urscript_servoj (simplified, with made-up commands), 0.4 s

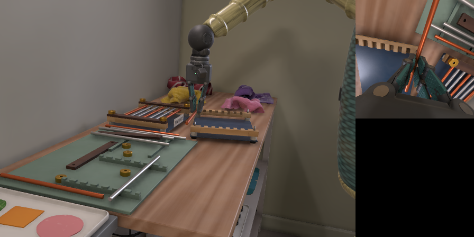R joints 130 41 36 117 -72 -56 -51, 657 -231 107, 0 0 -100, 96 29 0, 10. Torso joints 673. Base. Camera 147 862 366, 46 -86 -24, -88 -48 5
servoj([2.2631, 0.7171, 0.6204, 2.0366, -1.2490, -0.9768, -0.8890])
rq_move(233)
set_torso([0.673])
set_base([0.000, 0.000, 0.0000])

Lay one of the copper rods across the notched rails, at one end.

servoj([2.2878, 0.8649, 0.5600, 1.9433, -1.2601, -1.0416, -1.1743])
rq_move(255)
